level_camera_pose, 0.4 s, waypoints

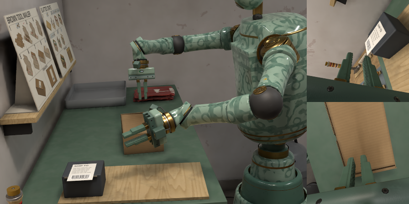R -68 467 1701, 1 97 -24, -100 0 -7, 13. L -104 469 1212, -90 21 -37, 14 97 22, 22. Base. Camera 641, -1 28 96, 100 5 0
R483617675501597476400500493013 L474617553410521463514597522022 B500500500

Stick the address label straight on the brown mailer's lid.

R483617675501597476400499493013 L473618543411513456512599505022
